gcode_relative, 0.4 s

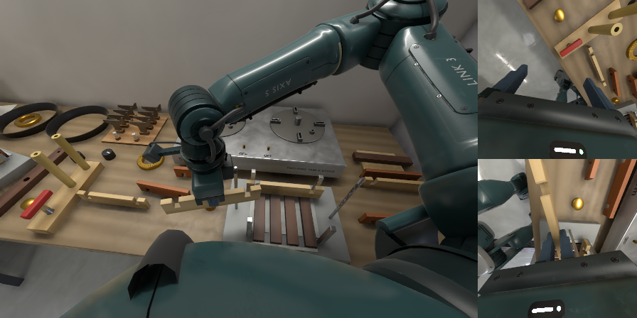R 317 -35 966, 1 0 -100, 99 -14 1, 11. L 451 430 1037, 0 0 -100, 32 -95 0, 110. Base. Head -18 48. Camera 104 -24 1316, 64 -21 -74, -31 -95 0

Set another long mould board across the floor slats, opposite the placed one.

T1 G91 G1 X-27.6 Y-56.4 Z24.8 A0.2 B-0.3 C6.5 S0.2
